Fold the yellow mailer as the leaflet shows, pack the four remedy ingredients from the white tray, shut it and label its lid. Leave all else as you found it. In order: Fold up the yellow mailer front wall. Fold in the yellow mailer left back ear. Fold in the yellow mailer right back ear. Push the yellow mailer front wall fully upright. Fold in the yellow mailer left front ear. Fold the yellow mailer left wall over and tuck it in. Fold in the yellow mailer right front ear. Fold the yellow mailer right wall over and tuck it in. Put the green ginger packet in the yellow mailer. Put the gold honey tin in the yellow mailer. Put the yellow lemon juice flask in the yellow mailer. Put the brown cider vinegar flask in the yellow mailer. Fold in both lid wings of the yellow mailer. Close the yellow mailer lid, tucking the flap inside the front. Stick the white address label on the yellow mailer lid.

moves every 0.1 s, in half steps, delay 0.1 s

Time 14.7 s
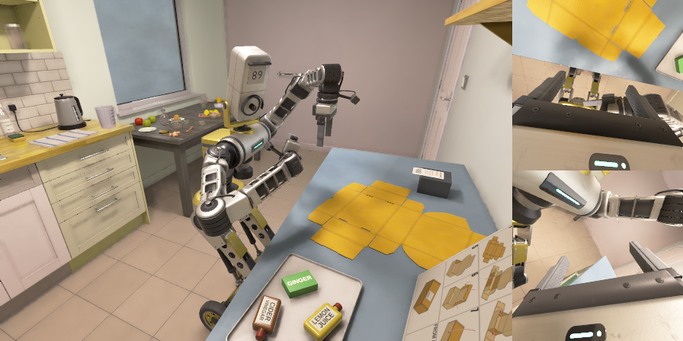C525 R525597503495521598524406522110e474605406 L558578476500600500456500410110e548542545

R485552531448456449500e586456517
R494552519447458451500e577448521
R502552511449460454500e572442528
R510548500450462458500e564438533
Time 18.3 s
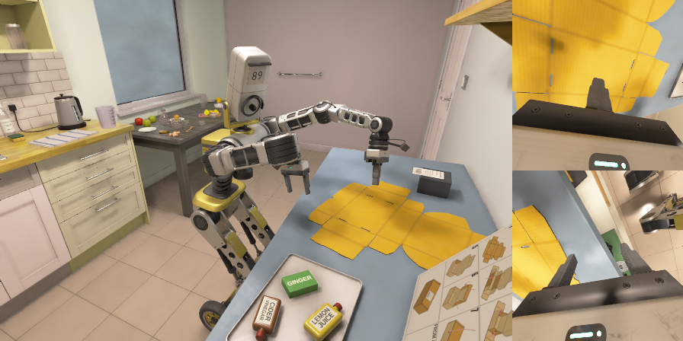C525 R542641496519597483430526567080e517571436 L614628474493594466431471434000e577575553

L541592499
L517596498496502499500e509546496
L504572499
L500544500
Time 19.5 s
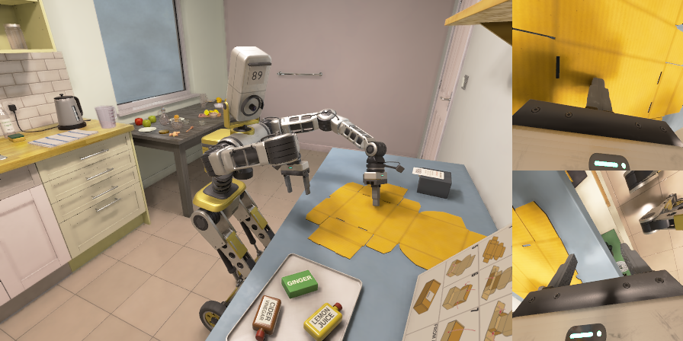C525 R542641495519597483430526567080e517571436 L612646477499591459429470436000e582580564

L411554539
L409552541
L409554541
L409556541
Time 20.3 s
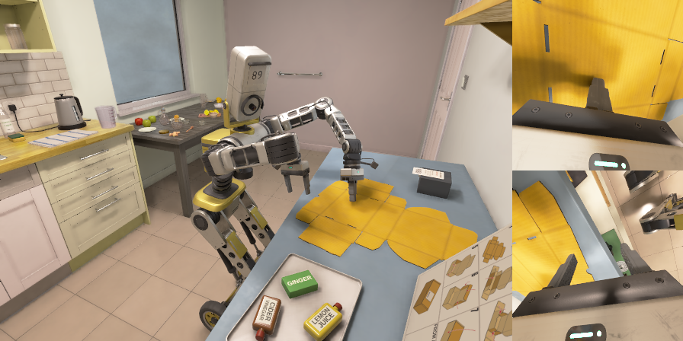C525 R542641496519597483430526567080e517571436 L593646486499591459429470436000e581571575

hold
hold
R522506495503498505470 L481514510
R541512489508494510500 L502484500
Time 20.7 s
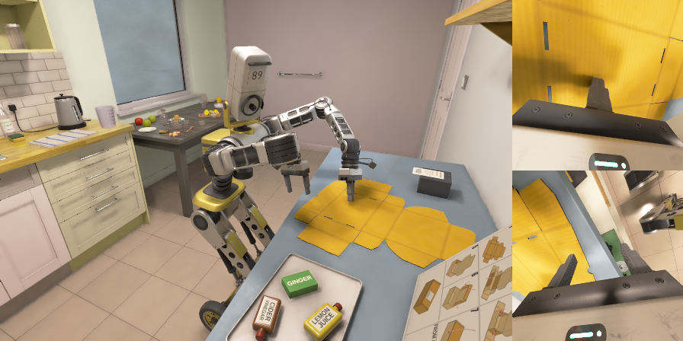C525 R545642495517597485429523567055e517572436 L592646487496592462429470436000e581571575

R550516487510494512500 L530482486508498510500
R550514487510494512500 L548486476503494505500e501512467
R550516487510494510500 L552500477502492502500e500512463
R546516486510494510500 L550504476500492500500e502516466
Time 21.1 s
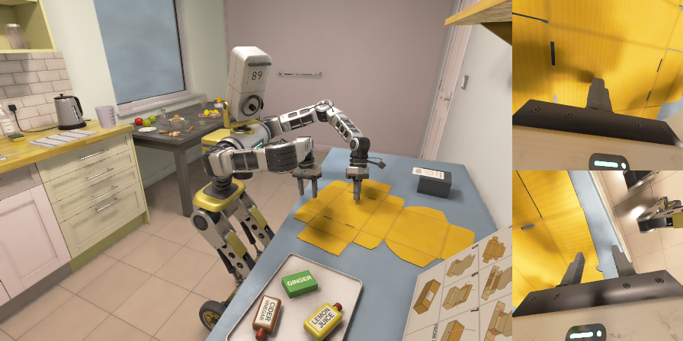C525 R554644492509599492425513565050e517578433 L600644483494593464432469433000e581574569

R531518491507496506500 L532508487500494500500e503516478
R513518495 L512516494
R502512498 L502532500
R502506498 L500546500
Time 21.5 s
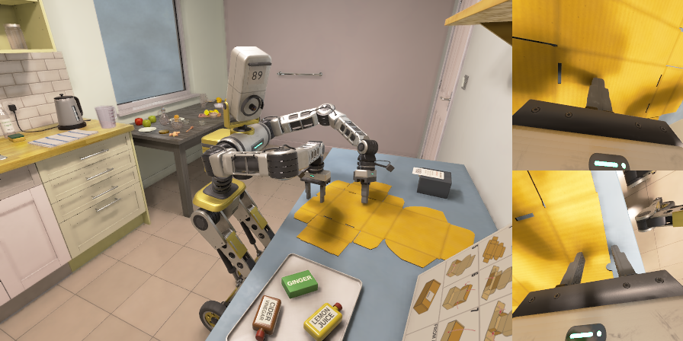C525 R558647491507600495423508564050e518581432 L604646481495593463434469431000e582577566

R510506492 L500544502
R518506486 L497544503
R520504484 L495544505
R517502487
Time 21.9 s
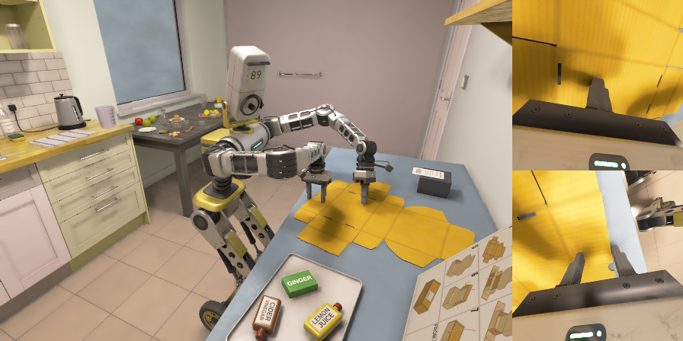C525 R559647490506600496423508563051e518581432 L604646481496592461434468432000e582578567

R515496487490502490500
R515488487482502480500
R515482487479502475500
R515478487481502475500
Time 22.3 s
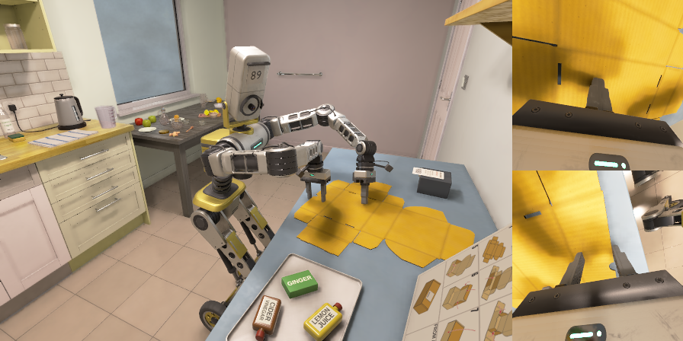C525 R559645490517598486425522562051e518578434 L605646481496592461434468432000e582578567

R518478486486500482500
R520480484
R520480482
R523480481
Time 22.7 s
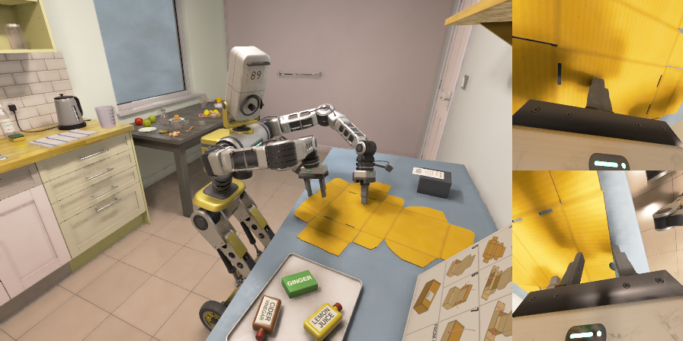C525 R560641489521596484425526561051e517575435 L605646481496592461434468432000e582578567

R525480479
R527480479
R530482478
R530486476
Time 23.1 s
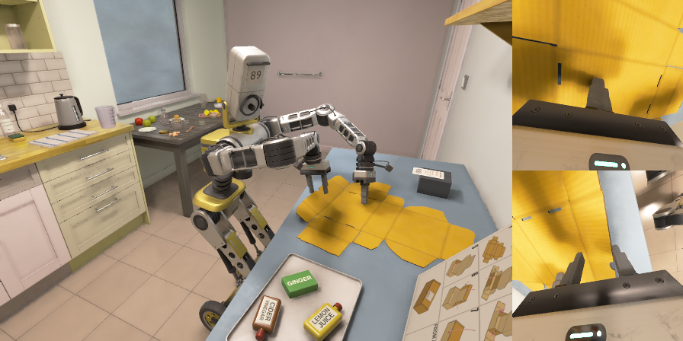C525 R561636488520597484425526561052e516573434 L605646481497592461434469432000e582578567

R527494479
R522502482
hold
hold
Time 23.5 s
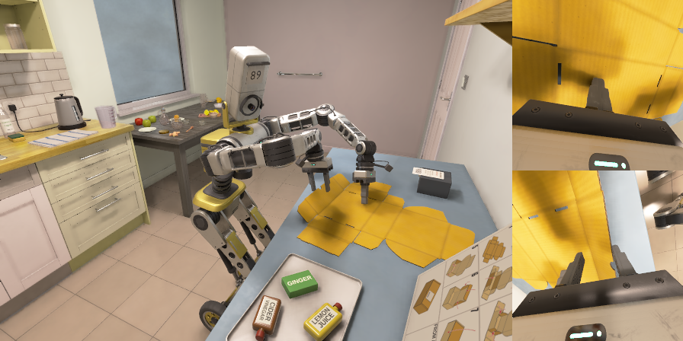C525 R562634487520597484425526561051e516572434 L605646481497592461434469432000e582578567

R483508502 L497544503
R451512516 L500544502
R449542509e498502498 L500544500
R476568490e502518492
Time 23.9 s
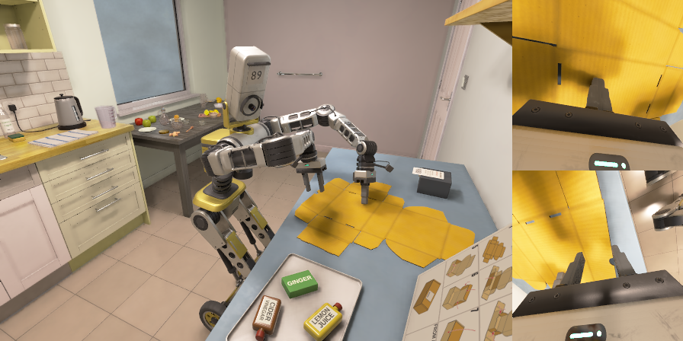C525 R555638489523596482426529561050e515572434 L605647481496592461434468432000e582578567

R505556477
R524520475
R528482478505500505500
R525460481510500512500
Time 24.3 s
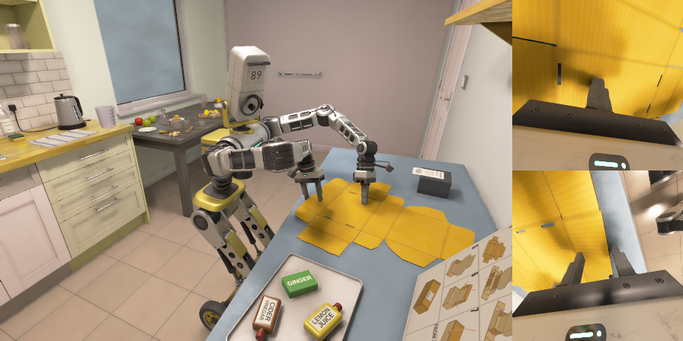C525 R557643485521596483426527561051e514575431 L605647481495592462434468432000e582578567

R537446471513502517500
R555446457516502518485
R568462446515502516500
R573492439510500512492
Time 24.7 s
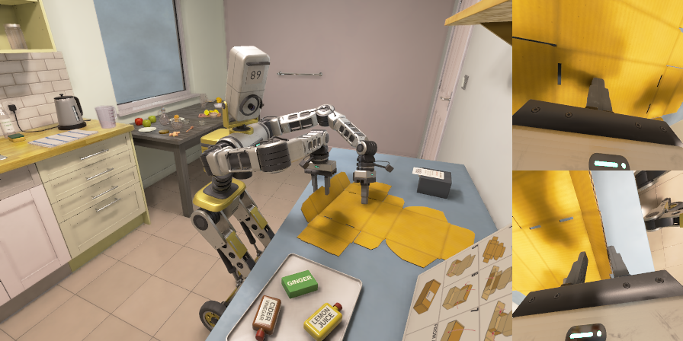C525 R565631478509599494424511564036e512575429 L605647481496592462434469432000e582578566

R573514439510500512500
R566520445510500512500
R520518484506500508500
R472512524
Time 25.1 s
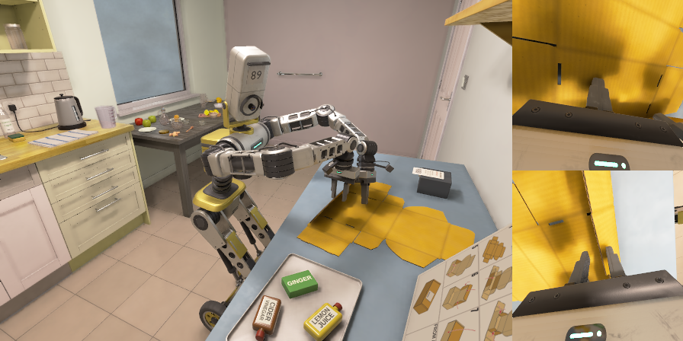C525 R575634470500600501423500564031e515580430 L605647481495592462434468432000e582578567

R452524542
R459538536
R477530519
hold
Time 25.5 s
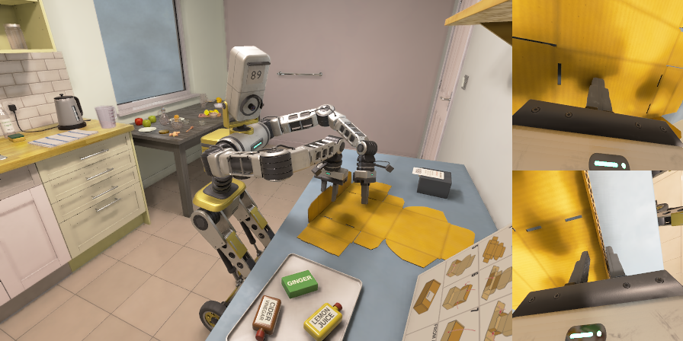C525 R566639477501600500423501564031e513580428 L605647481495592462434468432000e582578566

hold
R503504497500500502470
hold
hold
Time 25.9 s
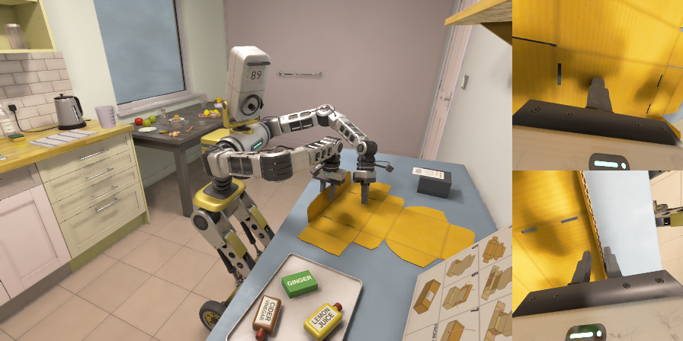C525 R566639477501600500423501564003e513580428 L605647481495592462434468432000e582578566

hold
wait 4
R507506497
R507508495
hold
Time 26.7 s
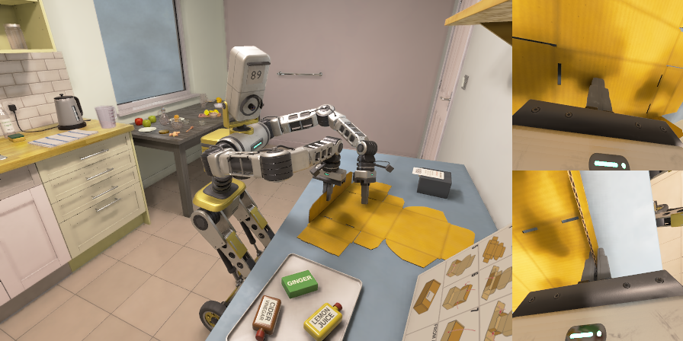C525 R566639477500600500423500564002e514581428 L605647481495592462434469432000e582578566

hold
L500498500
R502508498 L503458505506498501540e491472502
R481508504500492500500 L518454531510492500540e492466510
R456508513498484498500e483492486 L532478558516486502540e494474517
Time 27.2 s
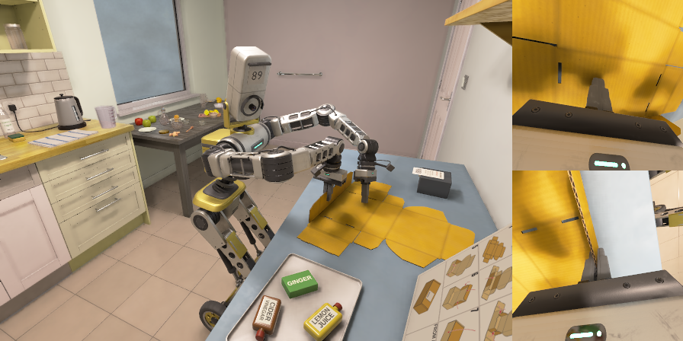C525 R566639477500600501423500564002e513580427 L605641482495593464435470430013e581574567

R438508521500478500500 L541502573520484502521
R435508524502478502500 L541504573522484503500
R435508524503478505500 L541506573522482503500
R440508521503480505540 L541506573522482503500e505510515
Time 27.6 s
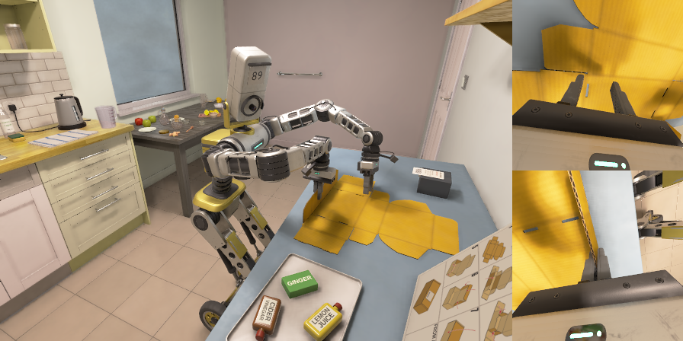C525 R553639482502600499413502550002e509578424 L615641499497598480446482418050e581573571

R460508514503486505540 L541506571522482503500
R487506505503494503540 L538506566520484502500
R504512499510500502540 L523506542512490503500
R512520494518502502540 L509502516
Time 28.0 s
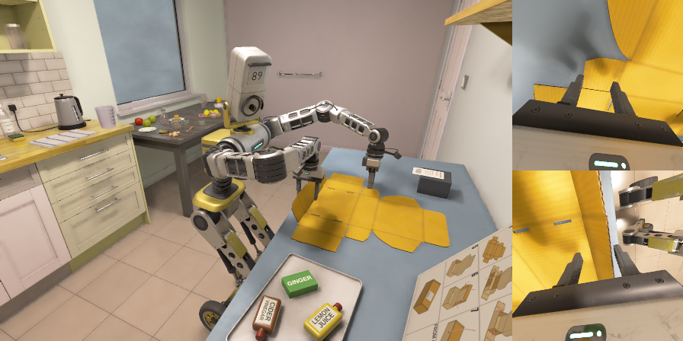C525 R548640484500600501410499544077e507580423 L622642511497600492455491411050e582575573

R516524491522500503528
R516526493520500502500
R509538496514500501500
R502546498
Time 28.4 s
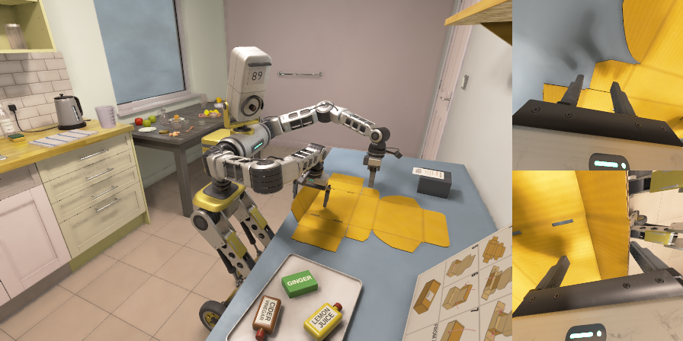C525 R551645482498599516411492544110e504587419 L622642512496600493456492411050e582575573

R498540500
hold
hold
hold
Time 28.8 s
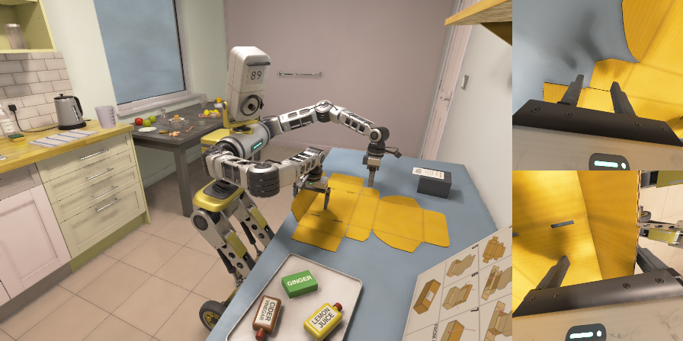C525 R551646482504599515410497544110e504587418 L622642512497600493456492411050e582575573

hold
hold
L505504497
L507506495
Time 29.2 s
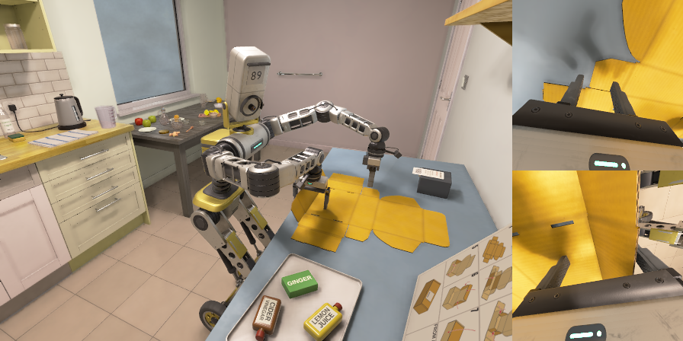C525 R551646482504599514410497544110e504587418 L622642512497600492456492411050e582575573

hold
hold
L505508497
L510526484500504500500
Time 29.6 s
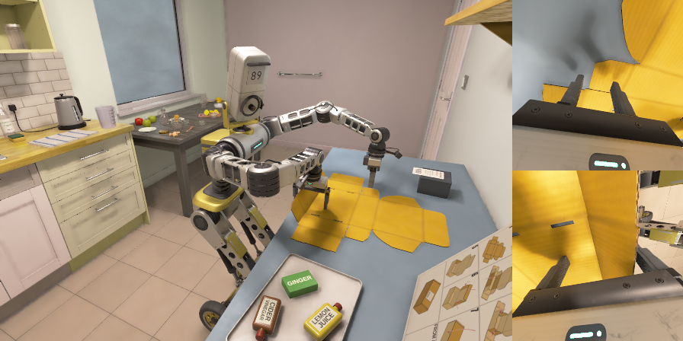C525 R551646482504599514410498544110e504587418 L622642512497600492456492411050e582576572

L514544474502510500500
L511536480
L506516491500502500500
R500532500 L500508490
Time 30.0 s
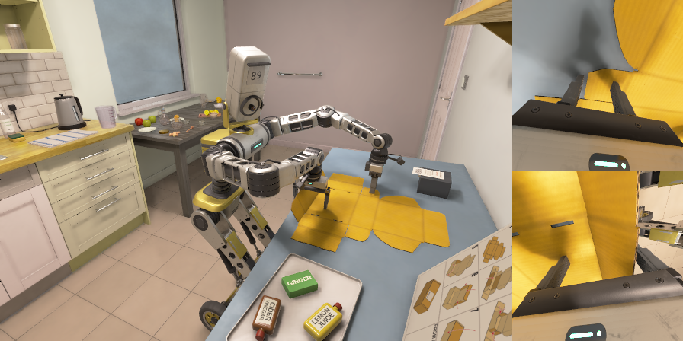C525 R551646482504599514410498544110e504587418 L624647508497600494452493413050e583580568

R502532502 L496508483
L494508480
R501532504 L497506485
L497500487
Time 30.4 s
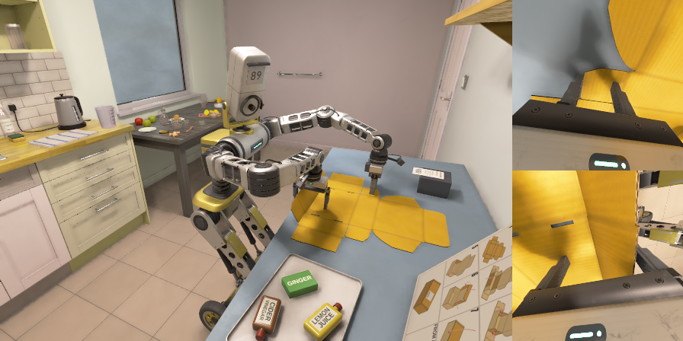C525 R551646482504599514411497545110e504587419 L623647507497600494452494412050e583580566

L497494487
L497486485
L495482485
L494480482e495484493
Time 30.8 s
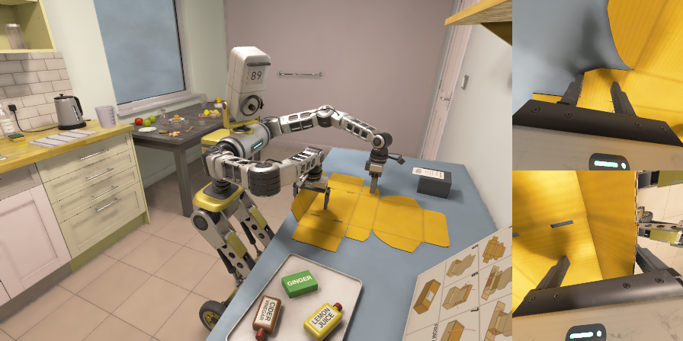C525 R551646482504599513411497545109e504587419 L623645507497600495452494412051e582578566

L492480480
L491480475
L490482473
L488482471
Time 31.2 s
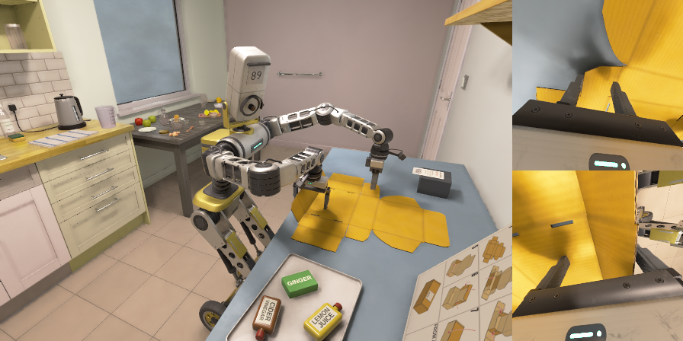C525 R551646482504599513411497545110e504587419 L622639505498600495452495412051e581575564

L488486471
L490496473
hold
hold
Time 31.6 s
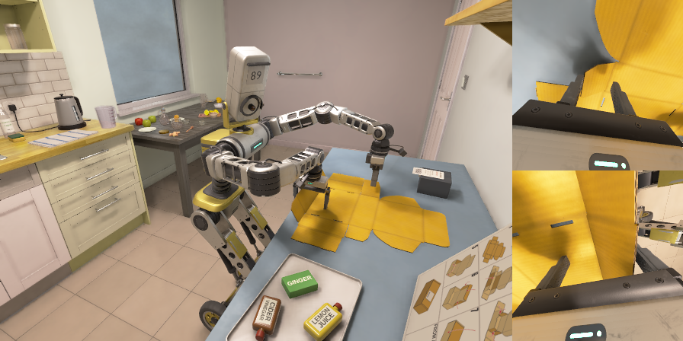C525 R551646482504599513411497545110e504587419 L621636503498600495452495412051e580574563

L495512485
L498512489
R500532500 L513510515
R498532498 L526514541
L526544539e511516533
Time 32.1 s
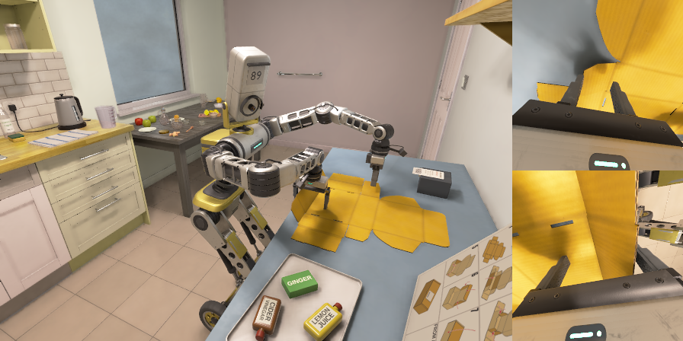C525 R551646482504599514411497545110e504587418 L624637509497600493452493413050e581575567

L511572513e510524510
L495558485
L488520471
L488484471
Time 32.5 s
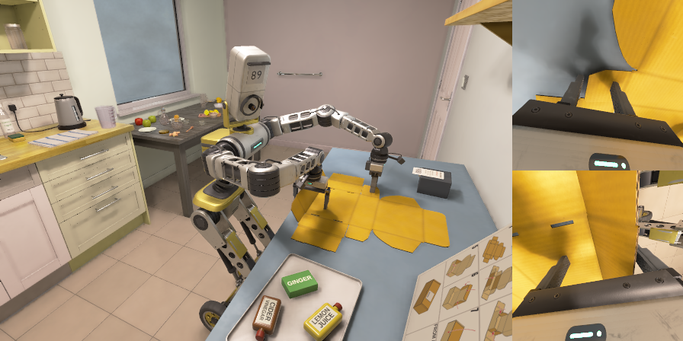C525 R551646482504599514411497545110e504587418 L623646507497600493452492413050e582579566

L491462475
L481446457
L471446438500502502490
L464464422504502499500e476482433
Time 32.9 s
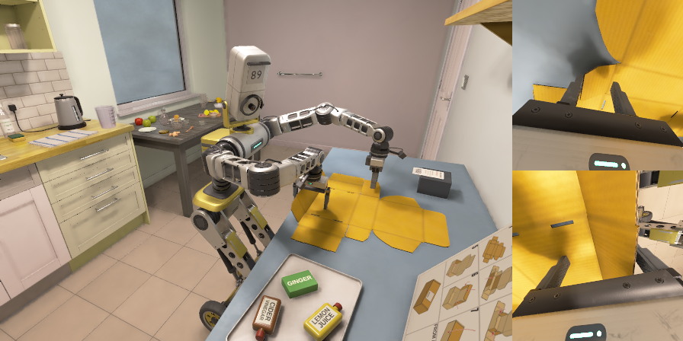C525 R551646482504599514411497545110e504587418 L620635501497600494452494412050e580574562

L464494416512500494480
L466520423509500496500
L468538431
L477556448500500500500
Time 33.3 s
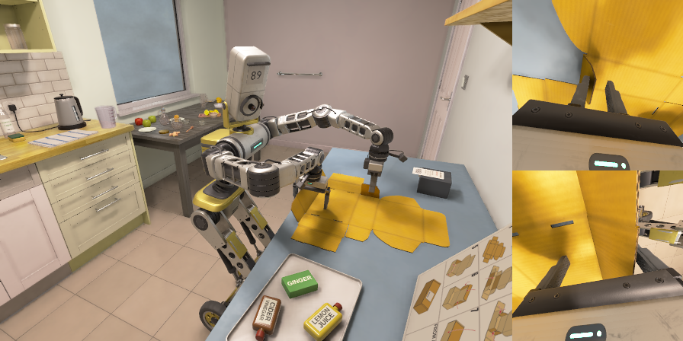C525 R551646482504599514411497545109e504587418 L611637485500600500452500412030e575576546

L484560460
L494540480
L503510497
L517468524e505474522
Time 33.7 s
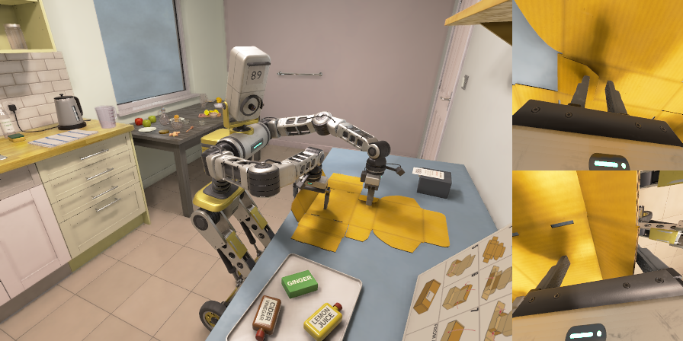C525 R551646482504599514411497545110e504587418 L609644480500600500452500412030e574581542

L530440548500500502488e509458541
L543450571e515460559
L544480576500500500476
L533498553502500500500
